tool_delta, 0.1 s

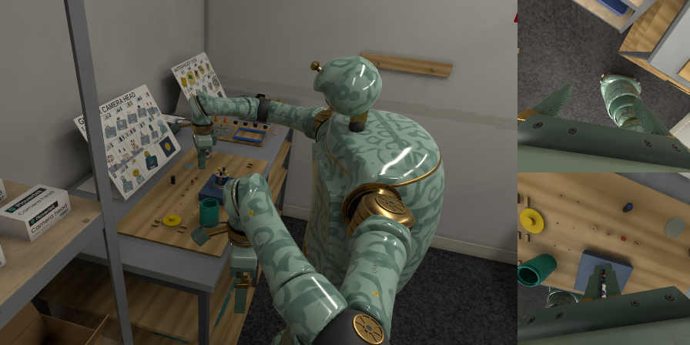R -145 605 1081, -1 100 0, -29 -1 96, 7. L 9 565 530, 0 100 0, -1 0 100, 110. Base. Camera 1586, 4 50 87, 100 -8 0

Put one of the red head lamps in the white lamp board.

R470487480500499497493 L500500500
